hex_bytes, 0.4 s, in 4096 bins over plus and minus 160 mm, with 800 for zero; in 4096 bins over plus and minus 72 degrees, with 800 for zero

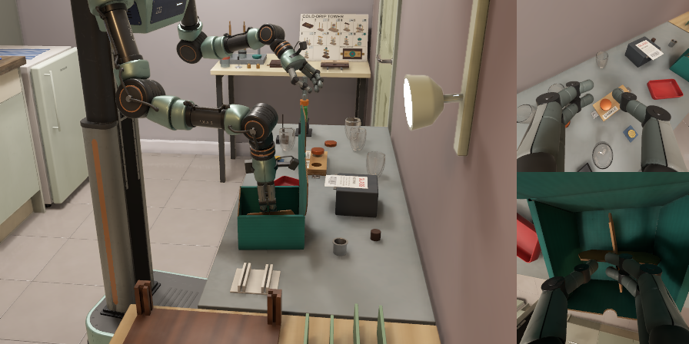R 17 645 1287, 8 98 17, 1 17 -98, 10, tips 0 -15 145, 12 11 145, -12 11 146. L 169 481 1793, 55 62 -56, -71 0 -71, 26, tips 0 22 145, 12 -21 147, -12 -21 147. Base. Camera 1521, 0 40 92, 100 1 0

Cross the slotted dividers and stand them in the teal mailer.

8137DE73A800800800DA680080080080081E80680081D8027D77A281A81B7CA850ABE8008468008007BA8008007BA800800800800
